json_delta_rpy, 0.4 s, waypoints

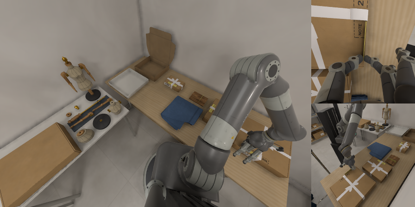R 290 -380 89, -7 4 -100, -89 45 8, 0, tips 0 -12 176, 30 99 175, 0 11 178, -30 95 177. Base. Camera 9 172 836, 54 12 -83, 22 -97 0

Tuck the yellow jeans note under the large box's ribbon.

{"arm": {"position": {"x": 9.7, "y": -3.4, "z": 2.3}, "rotation": {"roll": -0.3, "pitch": -0.6, "yaw": 0.0}, "grip": 0.09, "thumb": {"thumb_x": 0.0, "thumb_y": -8.1, "thumb_z": -0.1}, "index": {"index_x": 0.0, "index_y": 15.0, "index_z": -9.0}, "middle": {"middle_x": 0.0, "middle_y": 6.7, "middle_z": -0.1}, "ring": {"ring_x": 0.0, "ring_y": 20.0, "ring_z": -12.0}}}
